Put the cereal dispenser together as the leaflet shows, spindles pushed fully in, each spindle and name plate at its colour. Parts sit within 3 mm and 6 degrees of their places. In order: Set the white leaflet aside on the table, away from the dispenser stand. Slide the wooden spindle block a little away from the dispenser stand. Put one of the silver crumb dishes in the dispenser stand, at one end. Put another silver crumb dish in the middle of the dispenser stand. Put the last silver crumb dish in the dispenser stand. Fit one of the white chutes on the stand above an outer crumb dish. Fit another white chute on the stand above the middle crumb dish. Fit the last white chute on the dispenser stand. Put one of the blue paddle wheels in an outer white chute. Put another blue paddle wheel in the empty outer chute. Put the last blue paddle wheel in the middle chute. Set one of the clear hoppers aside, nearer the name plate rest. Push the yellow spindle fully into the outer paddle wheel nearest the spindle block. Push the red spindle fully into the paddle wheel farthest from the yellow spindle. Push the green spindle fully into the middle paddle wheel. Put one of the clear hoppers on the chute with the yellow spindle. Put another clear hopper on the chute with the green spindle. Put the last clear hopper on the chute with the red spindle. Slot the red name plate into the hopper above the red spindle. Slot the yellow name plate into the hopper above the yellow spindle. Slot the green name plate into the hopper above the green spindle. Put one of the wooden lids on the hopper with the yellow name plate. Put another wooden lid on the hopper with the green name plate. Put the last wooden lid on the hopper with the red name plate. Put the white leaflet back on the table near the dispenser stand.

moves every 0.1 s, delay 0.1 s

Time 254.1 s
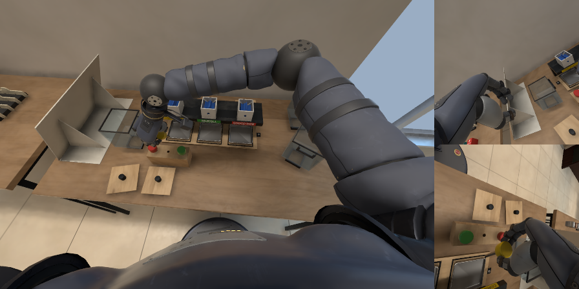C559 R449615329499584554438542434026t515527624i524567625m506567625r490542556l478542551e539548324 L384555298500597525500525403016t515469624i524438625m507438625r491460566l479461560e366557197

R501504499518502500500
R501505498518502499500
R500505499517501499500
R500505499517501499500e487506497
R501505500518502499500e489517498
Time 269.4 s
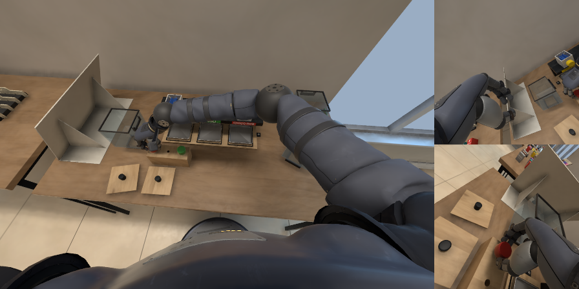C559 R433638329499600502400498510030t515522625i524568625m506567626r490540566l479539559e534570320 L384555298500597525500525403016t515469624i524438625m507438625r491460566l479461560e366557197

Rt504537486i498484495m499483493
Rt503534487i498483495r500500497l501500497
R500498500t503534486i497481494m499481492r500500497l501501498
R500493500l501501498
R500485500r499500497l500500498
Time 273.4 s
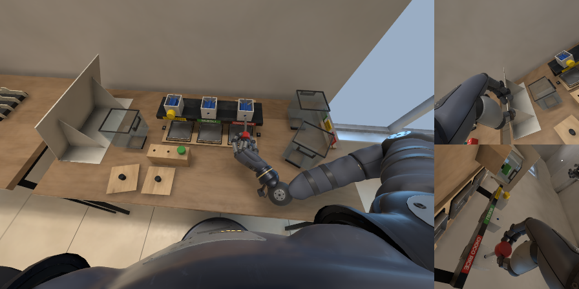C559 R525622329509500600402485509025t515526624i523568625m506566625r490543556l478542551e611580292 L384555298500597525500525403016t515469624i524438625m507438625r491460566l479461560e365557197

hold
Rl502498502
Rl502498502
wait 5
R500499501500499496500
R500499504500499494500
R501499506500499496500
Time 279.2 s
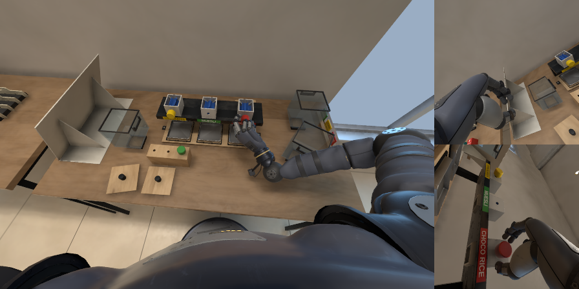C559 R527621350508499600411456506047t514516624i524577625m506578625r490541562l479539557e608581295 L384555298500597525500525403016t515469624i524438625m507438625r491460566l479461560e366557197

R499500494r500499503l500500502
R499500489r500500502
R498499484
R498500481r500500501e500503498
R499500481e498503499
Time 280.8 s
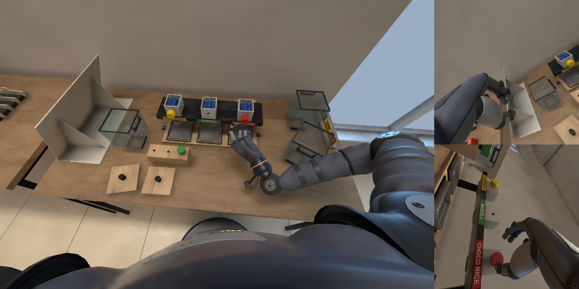C559 R521622338508511599411455512048t515515624i524578625m507579625r490540566l478539560e607584295 L384555298500597525500525403016t515469624i524438625m507438625r491460566l479461560e366557197

R475500495483501502500
R476500495483501502500e486501513
R476500496483500502500
R476500496482500502500
R476500496482501503500
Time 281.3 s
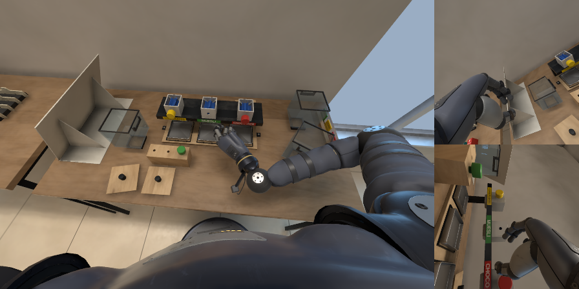C559 R508623336509541591413459527048t515515624i524578625m507579625r490540566l478539560e600585300 L384555298500597525500525403016t515469624i524438625m507438625r491460566l479461560e366557197

R476501496483501503500
R476501496483500502500
R476500497482500502500e480495515
R476500497482501503500
R476501497483501503500
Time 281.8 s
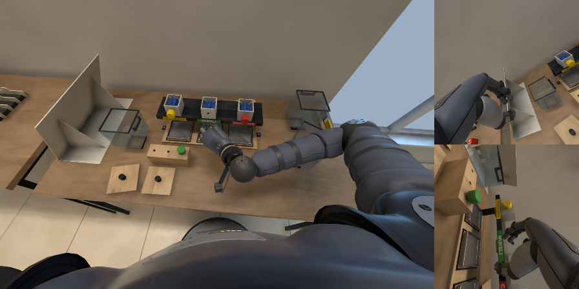C559 R493625333507572569416467542048t515515624i524578625m507579625r490540566l478539560e588585308 L384555298500597525500525403016t515469624i524438625m507438625r491460566l479461560e365557197

R477502496483500502500
R477501497482500502500
R476501497482501503500
R476502497483501503500e481496509
R477502497483501503500e481495509
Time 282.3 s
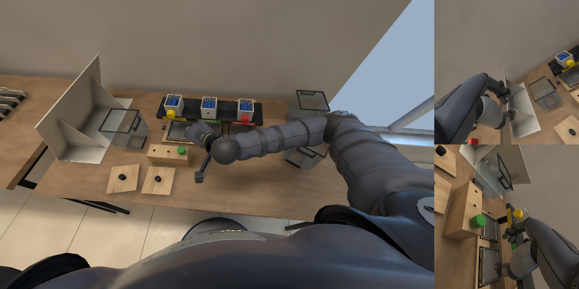C559 R481626330504589544417478552048t515515624i524578625m507579625r490540566l478539560e579584312 L384555298500597525500525403016t515469624i524438625m507438625r491460566l479461560e365557197

R477501498483501503500
R477502497483500503500
R479502497484500503500
R483501498487501502500
R486501499490501502500
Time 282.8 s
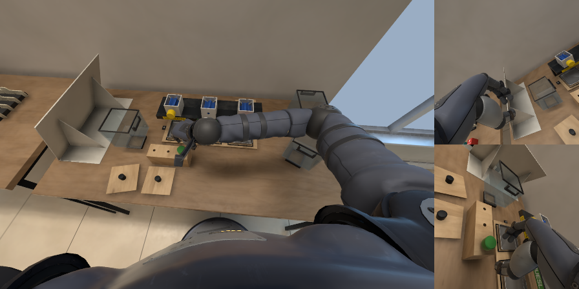C559 R468628327500599514419492557048t515515624i524578625m507579625r490540566l478539560e569583316 L384555298500597525500525403016t515469624i524438625m507438625r491460566l479461560e366557197

R489501499492500502500
R493501499495500501500
R497500500498500500500
hold
hold
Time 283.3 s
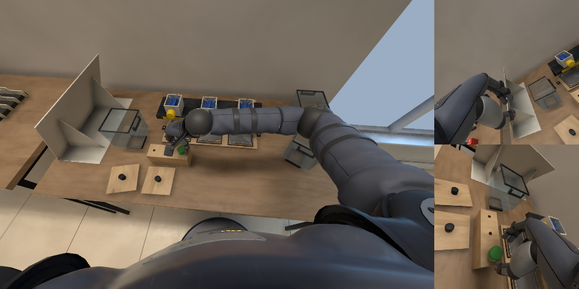C559 R463628326498600501419498559048t515515624i524578625m507579625r490540566l478539560e565583317 L384555298500597525500525403016t515469624i524438625m507438625r491460566l479461560e366557197

hold
R501505500
R501511499500500501500
R501514500
R501515500
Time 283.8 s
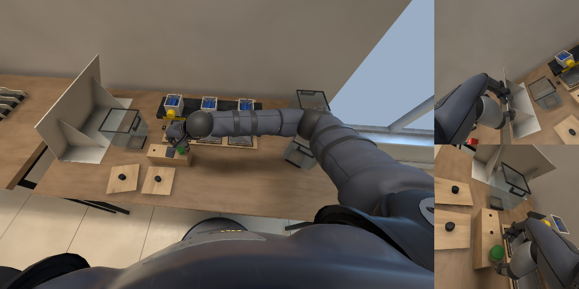C559 R463632326497600501419497559048t515515624i524578625m507579625r490540566l478539560e565585316 L384555298500597525500525403016t515469624i524438625m507438625r491460566l479461560e365557197

R501514500
R500512500e500502498
R500510500
R500507500
hold
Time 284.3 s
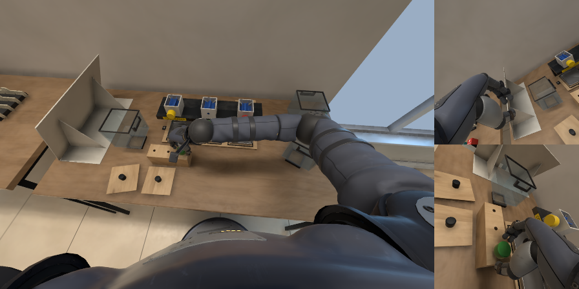C559 R463638326497600501419497559048t515515624i524578625m507579625r490540566l478539560e566587314 L384555298500597525500525403016t515469624i524438625m507438625r491460566l479461560e366557197

hold
R500500500
hold
Rt500504500i500496500m500495500
Rt500505500i500495500
Rt500505500m500495500
Rt500504500i500496500m500495500
Rt500504500i500496500m500495500
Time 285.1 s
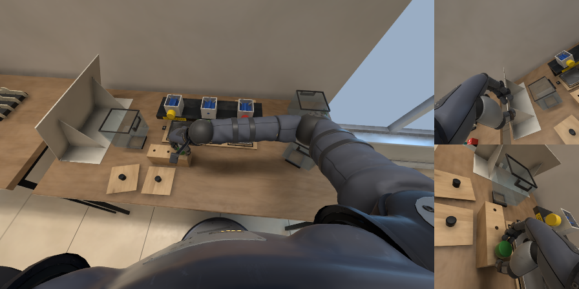C559 R463639326497600501419497559039t515520624i524573625m507574625r490540566l478539560e566588314 L384555298500597525500525403016t515469624i524438625m507438625r491460566l479461560e366557197

Rt500504500i500496500m500495500
Rt500504500i500496500m500494500
Rt500504500i500496500m500494500
Rt500501500i500496500m500499500
Rt500506499i499498500m499496499
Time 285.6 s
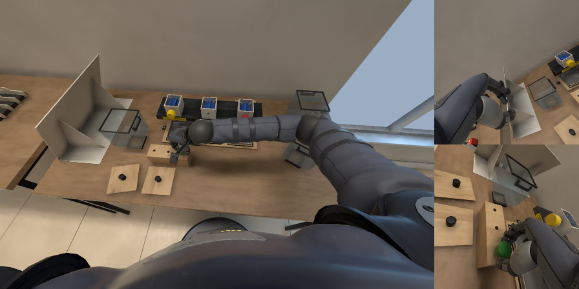C559 R463639326497600501419497559029t515523625i524568625m507567626r490540566l478539560e566588314 L384555298500597525500525403016t515469624i524438625m507438625r491460566l479461560e366557197

Rt502520495i499492498m499490496r500501498l501500498
Rt503532489i498486496m499484493r500500497
R500499500t502525491i499488496m500487494l501500497
R500495500t502526491i498487496m500486494r500500497
R500489500t502525492r500500497l501500497
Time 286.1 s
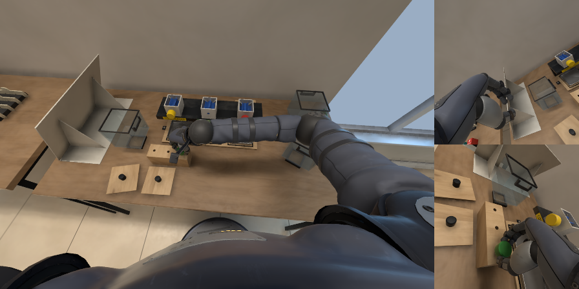C559 R463639326497600501419497559026t515526624i524568625m506566625r490540563l479539558e566588314 L384555298500597525500525403016t515469624i524438625m507438625r491460566l479461560e366557197

R500482500m499486495
R500474500r500500497l500500498
R500464500l500500498
R500457500
R503461499505500500500t502528491i498486496m500486494r500501498l500501498e501480509
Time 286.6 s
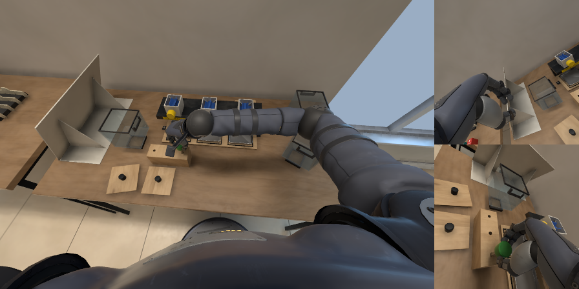C559 R463627326497600501419497559026t515526624i524567625m506566625r490540559l479539554e565583317 L384555298500597525500525403016t515469624i524438625m507438625r491460566l479461560e366557197

R507471498511501500500t503531488i498485495m500484493e503485506
R509485498516502500500t503534486i498483494m499482492e505495502
R510497498517502501500t503536486i498482494r500501499l500501499
R510503498517502501500l500501499
R509504497518501500500i497482494r500501499
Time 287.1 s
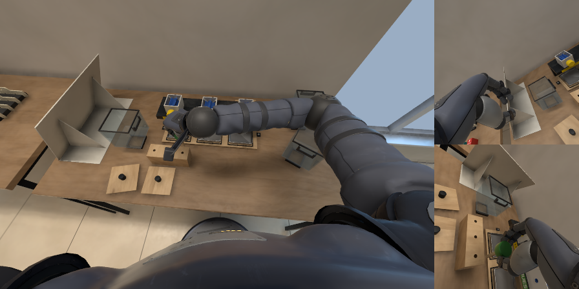C559 R467613327496597523421483558025t515526624i524567625m505566625r490541557l478540552e567577319 L384555298500597525500525403016t515469624i524438625m507438625r491460566l479461560e366557197

R509504497518501500500
R510504498518502500500
R510505498518503499500r499501499l500501499e500509496
R509505498518502499500e499507497
R509505498518502500500e500509496
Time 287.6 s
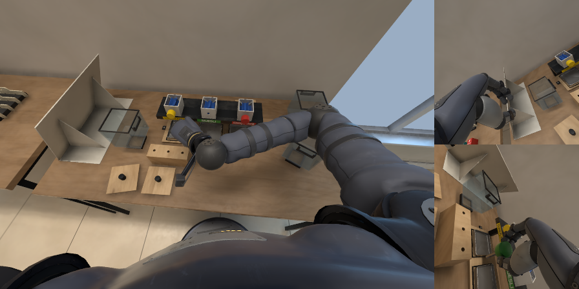C559 R472615327498584554423464552025t514526624i524567625m505565625r490542556l478541551e569583316 L384555298500597525500525403016t515469624i524438625m507438625r491460566l479461560e365557197

R509505498518502500500
R509505499517502499500
R509505499517502499500
R509505499518502499500
R509505499518502499500e497507496
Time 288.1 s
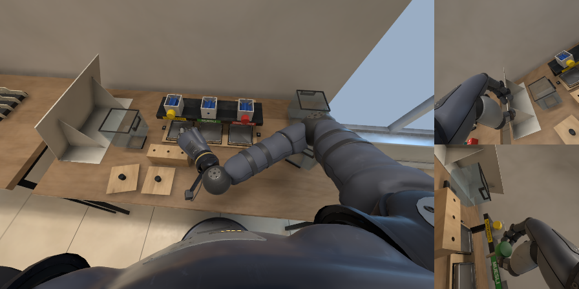C559 R478617327501559581424448539025t514526624i524567625m505565625r490542556l478542551e568589313 L384555298500597525500525403016t515469624i524438625m507438625r491460566l479461560e365557197

R509505499518502499500e496505497
R509506499518502499500e497507496
R510506500518502498500e502513492
R510505500518502498500e506516488
R509506501517502498500e507516486
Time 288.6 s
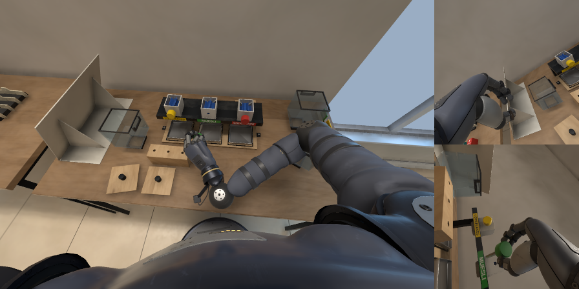C559 R482619327505531595424440523025t514526624i524567625m505565625r490542556l478542551e568593310 L384555298500597525500525403016t515469624i524438625m507438625r491460566l479461560e366557197

R509506503516502499500e507514487
R508505506513501499500e506509492
R506504509511501499500e506506494
R504504511507501499500e506505494
R504503511504500499500e506502496
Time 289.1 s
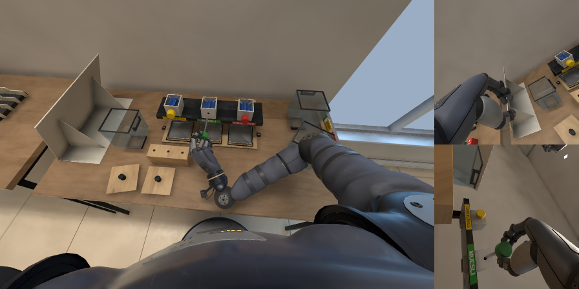C559 R487621330508504600423437509025t514526624i524567625m505565625r490542556l478542551e571600304 L384555298500597525500525403016t515469624i524438625m507438625r491460566l479461560e366557197

R502501507e504501498
R501500502e501500499
hold
hold
Ri497481494r500501500l502498502
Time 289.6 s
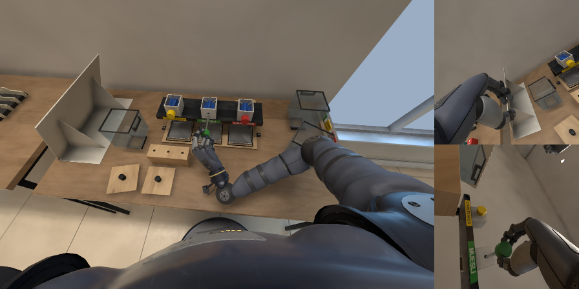C559 R488622333508500600422438506025t514526624i524567625m505565625r490542556l478542551e573600303 L384555298500597525500525403016t515469624i524438625m507438625r491460566l479461560e366557197

hold
Rl502498502
Rm501482492l501498502
Rl501498502
hold
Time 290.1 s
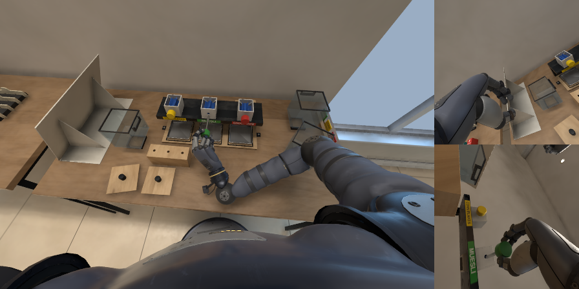C559 R488622332508500600422438506025t514526624i523567625m506566625r490543556l479539553e573600303 L384555298500597525500525403016t515469624i524438625m507438625r491460566l479461560e366557197

R500500500
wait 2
R500499502
R500499504501500500500
R500499506
R500500506
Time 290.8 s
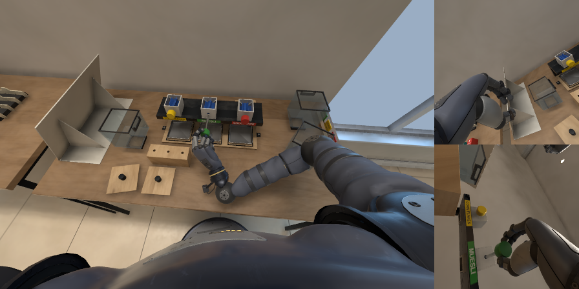C559 R488622334508499600422438506025t514526624i524567625m507566625r490543556l479538554e573600304 L384555298500597525500525403016t515469624i524438625m507438625r491460566l479461560e366557197

R501499507
R502498509499500500500
R502498511498500501500
R502498513497500500500
R503499513
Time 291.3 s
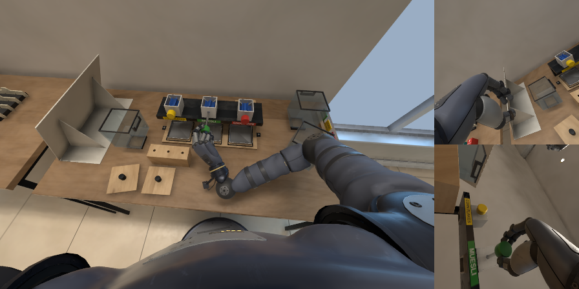C559 R488621337507501600423437506025t514526624i524567625m507566625r490543556l479538554e574599305 L384555299500597526500526403016t515469624i524438625m507438625r491460566l479461560e366557198

hold
R502501508
hold
R502500507
R502498512498501501500
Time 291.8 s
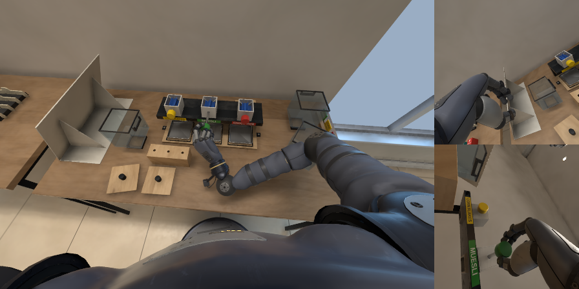C559 R488621339507502600422438507025t514526624i524567625m507566625r490543556l479538554e575598305 L384555299500597526500526403016t515469624i524438625m507438625r491460566l479461560e366557198

R503497519497501501500
R504498523e503490507
R504500526499500500500e502489508
R503501527
R504501526
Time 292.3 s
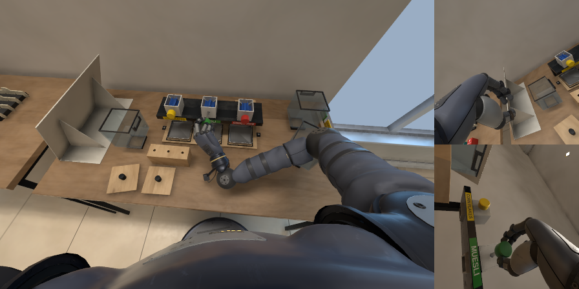C559 R488620346507505600423437509025t514526624i524567625m507565625r490543556l479538554e575595308 L384555299500597526500526403016t515469624i524438625m507438625r491460566l479461560e366557198

R504500523
R503500521
R502500519
R502500516
R502500511
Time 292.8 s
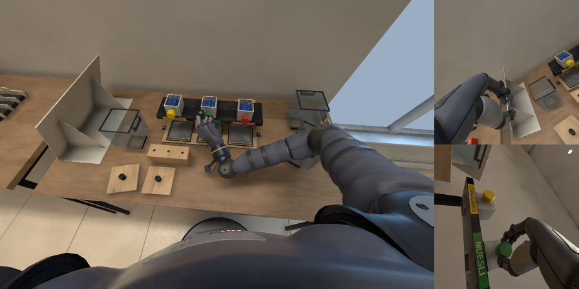C559 R489620355507505600423437509025t514526624i524566625m507565625r490543556l479538554e576593309 L384555299500597526500526403016t515469624i524438625m507438625r491460566l479461560e365557198

hold
hold
R501501505501501504500
R501502502502501508500
R501502501502501509500
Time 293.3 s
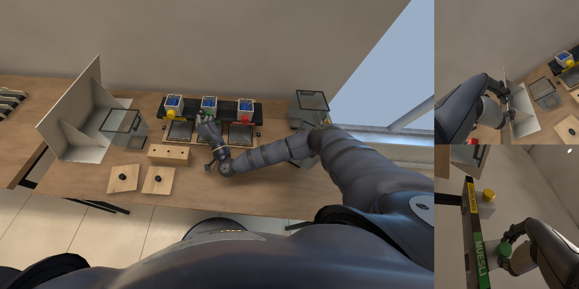C559 R489620355507505600424435509025t514526624i524566625m507565625r490543556l479538554e575593309 L384555299500597526500526403016t515469624i524438625m507438625r491460566l479461560e365557198

R501502500503501509500
R501503500503501509500e491507498
R500502500503500510500
R500502500503500510500
R500502499502500510500
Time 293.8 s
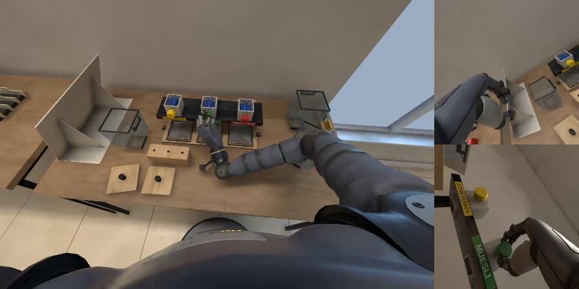C559 R490620354508502600437423506025t514526624i524566625m507566625r490543556l479538554e572597306 L384555298500597525500525403016t515469624i524438625m507438625r491460566l479461560e365557198

R500502499502501509500
R500502499503501508500
R500502499502500505500
hold
hold
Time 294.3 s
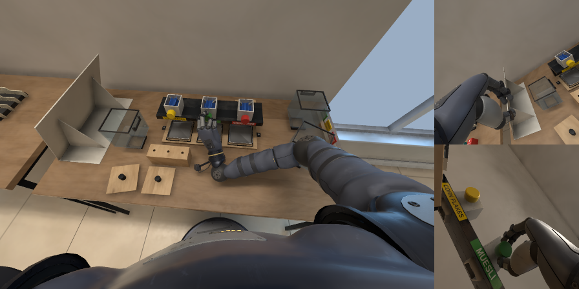C559 R490621354508498600450414503025t514526624i524566625m507566625r490543556l479538554e568601304 L384555298500597525500525403016t515469624i524438625m507438625r491460566l479461560e366557197

Rt503528491i498486496m499486495l500500501
Rt501510498i499495499m500495499l500500501
Rt500499500i500501500m500501500l501500500
Rt500498500i500502500m500502500l501500500
Rt500497500i500503500m500503500
Rt500496500i500504500m500504500
Rt501491499i499511499m500511499r500498503l500500502
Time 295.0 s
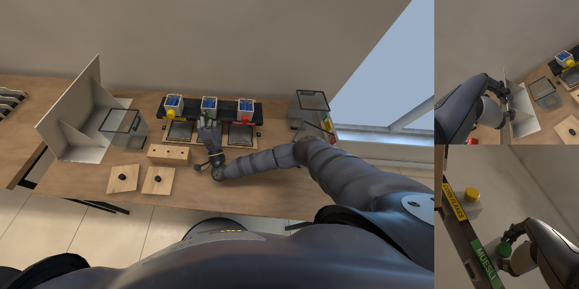C559 R489621353508499600450414503032t514522624i524570626m507569626r490543556l479538554e568601304 L384555298500597525500525403016t515469624i524438625m507438625r491460566l479461560e365557197

Rt501493500i500509500m500509499r500499503
Rt501496500i500505500m500506500r500498506l500501504
Rm500501500r500499504
R500500499l500501503
R500500496i500499500r500500502
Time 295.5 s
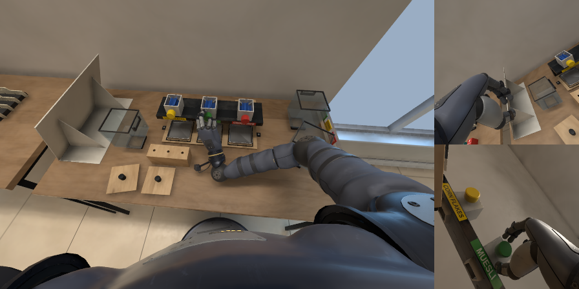C559 R489621353508499600450414503048t515515624i524578625m507578626r490541561l479539558e568601304 L384555298500597525500525403016t515469624i524438625m507438625r491460566l479461560e366557197

R499500491t500501500r500500502
R499500486r500500502
R499500482r500500502
R499500481500500501500r500500502e498503497
R498500483
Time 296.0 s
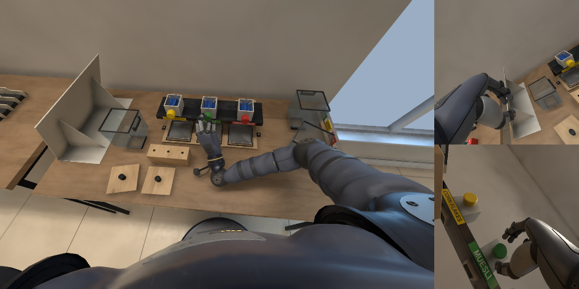C559 R489621348508499600450414503046t515516624i524578625m507578625r490541564l478539559e568603302 L384555298500597525500525403016t515469624i524438625m507438625r491460566l479461560e366557197

R498499490r500499501
R500500497
hold
hold
L501502503499498500500t500503500i500497500m500497500
L501506506499495500500
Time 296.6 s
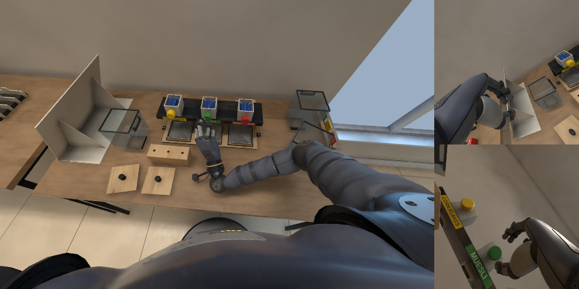C559 R489622343508499600450413503046t515516624i524577625m507578625r490540566l478539559e567604301 L384555298500597525500525403016t515469624i524438625m507438625r491460566l479461560e366557197

L501510510498493500500
L501513513497490500500
L501518517496487499500
L501520521495484499500
L502522522495483499500
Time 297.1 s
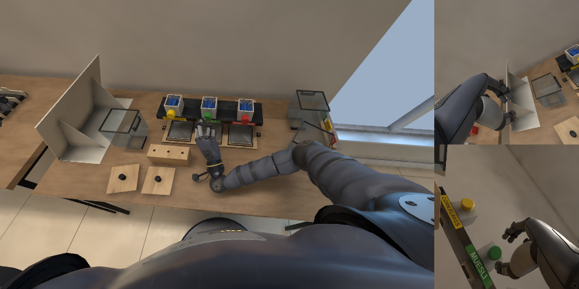C559 R489622343508499600450413503046t515516624i524577625m507578625r490540566l478539559e567604302 L384563306497598519519519404022t515472624i524435625m507435625r491460566l479461560e363551205

L502522522495484499500
L501522521495484499500
L501521521495483498500
L501521522496483498500
L501522522496483498500
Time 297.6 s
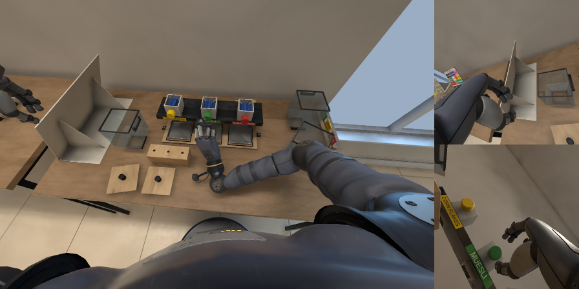C559 R489622343508499600450413503046t515516624i524577625m507578625r490540566l478539559e567604302 L385575317496600508549509413022t515472624i524435625m507435625r491460566l479461560e360543224

L501522521496484497500
L501522521496484497500
L501522521496483497500e505491535
L501521522497483497500
L500521522497484496500
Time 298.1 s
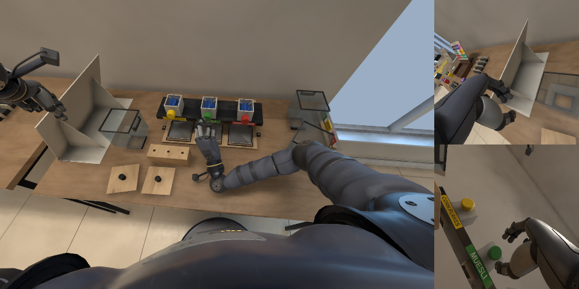C559 R489622343508499600450413503046t515516624i524577625m507578625r490540566l478539559e568604302 L385586328500600500572500430022t515472624i524435625m507435625r491460566l479461560e362540240

L500522521497484496500
L500522520497483496500
L501522520498483496500
L501522521498484496500
L500521521498484495500
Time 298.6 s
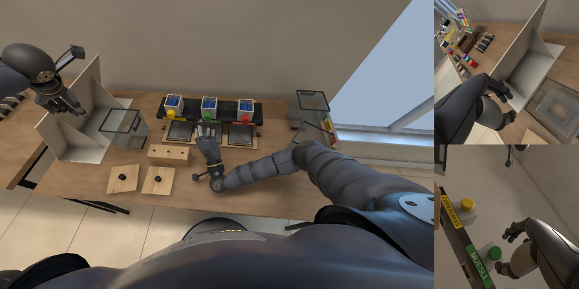C559 R489622343508499600450413503046t515516624i524577625m507578625r490540566l478539559e568604301 L386600340509599496591490459022t515472624i524435625m507435625r491460566l479461560e369541261

L500521520499484495500
L500520518499485496500
L500516515500488497500e513504521
L500513512500490497500
L500509509500493498500
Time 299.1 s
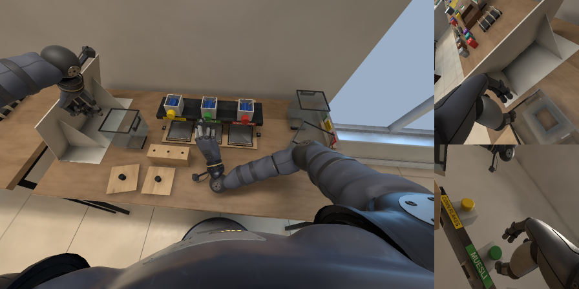C559 R489622343508499600450413503046t515516624i524577625m507578625r490540566l478539559e568604301 L386610350518598497597482484022t515472624i524435625m507435625r491460566l479461560e375544272

L500506506500496499500
L500503503500498499500
hold
hold
hold
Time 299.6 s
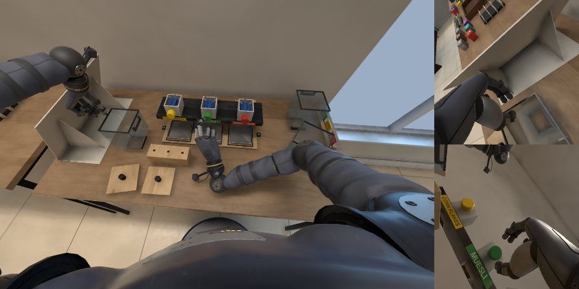C559 R489622343508499600450413503046t515516624i524577625m507578625r490540566l478539559e568604302 L386613353521598498597479491022t515472624i524435625m507435625r491460566l479461560e377545275

hold
L500505500
L500512500
L501517500
L501519499
L500519499
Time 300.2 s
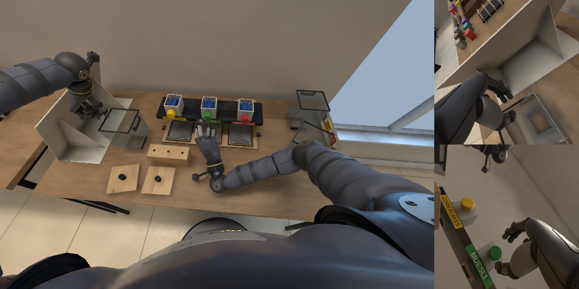C559 R489622343508499600450413503046t515516624i524577625m507578625r490540566l478539559e568604301 L386618353521598498597479491022t515472624i524435625m507435625r491460566l479461560e378548276

L500517500
L500513500
L500509500
L500504500
hold
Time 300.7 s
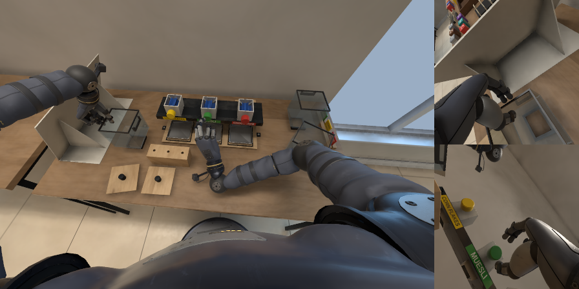C559 R489622343508499600450413503046t515516624i524577625m507578625r490540566l478539559e568604301 L386626353521598498597479491022t515472624i524435625m507435625r491460566l479461560e379551277

hold
Lt500497500i500503500m500505500
L500500500t500496500i500504500
Li500504500m500505500
Lt500497500i500504500m500506499
Lt500497500i500504500m500505500
